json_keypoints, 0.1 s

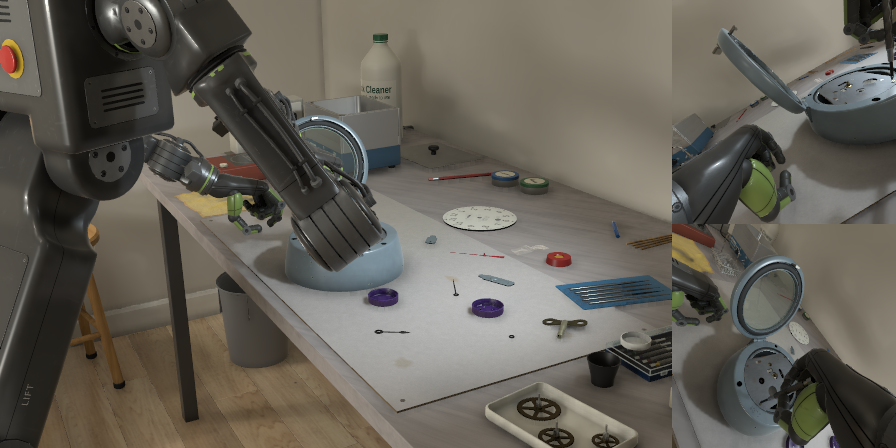R 369 -140 121, 9 -6 -99, 100 3 9, 0, tips 17 36 106, 19 53 108, 6 45 63, -10 43 55, -22 42 50. L 449 54 26, 16 -33 -93, -83 46 -31, 3, tips 17 -34 107, 18 -60 107, 6 -43 74, -10 -40 66, -21 -39 59. Base. Camera -620 -997 554, 73 60 -33, 62 -78 -4
{"right": {"points": [358.0, -131.9, 240.6, 358.6, -139.8, 120.5, 378.5, -139.3, 122.2], "thumb": [17.0, 35.8, 106.3], "index": [18.9, 52.7, 108.5], "middle": [6.2, 45.3, 62.6], "ring": [-10.0, 43.2, 55.2], "little": [-21.9, 41.7, 50.3]}, "left": {"points": [430.4, 93.4, 137.6, 440.0, 58.9, 22.5, 458.8, 48.4, 29.5], "thumb": [17.4, -33.9, 106.6], "index": [18.3, -59.7, 107.4], "middle": [6.1, -43.4, 74.2], "ring": [-10.0, -40.2, 66.2], "little": [-21.4, -39.3, 59.4]}, "base": [0.0, 0.0, 0.000]}

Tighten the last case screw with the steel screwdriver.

{"right": {"points": [356.5, -138.8, 242.7, 360.4, -144.7, 122.5, 378.3, -135.3, 124.3], "thumb": [19.0, 47.9, 100.0], "index": [21.9, 40.6, 100.4], "middle": [6.2, 45.4, 62.7], "ring": [-10.2, 43.5, 55.7], "little": [-21.5, 41.8, 50.5]}, "left": {"points": [430.0, 91.8, 138.0, 439.6, 57.7, 22.8, 458.6, 47.0, 29.8], "thumb": [17.3, -33.7, 106.7], "index": [18.2, -59.8, 107.5], "middle": [6.0, -43.3, 73.4], "little": [-21.1, -39.3, 59.5]}, "base": [0.0, 0.1, 0.000]}
